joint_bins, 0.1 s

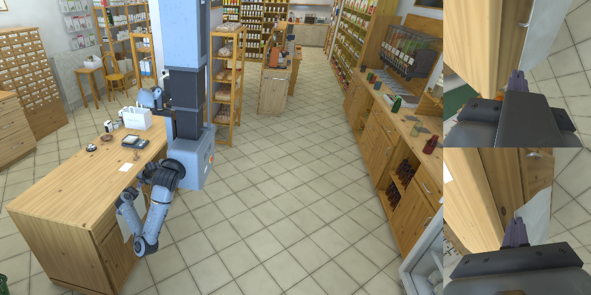R joints 10 29 -48 121 4 -83 -40, 442 -104 874, 56 0 -83, -83 -1 -56, 2. L joints 8 29 -31 121 -54 -79 5, 441 148 875, 56 0 -83, -83 -1 -56, 2. Torso joints 448. Base. Camera -406 1066 2050, 19 -82 -54, -97 -23 2

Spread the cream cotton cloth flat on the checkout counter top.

128 128 129 128 128 128 128 1 128 128 128 128 128 128 128 0 128 128 145 128
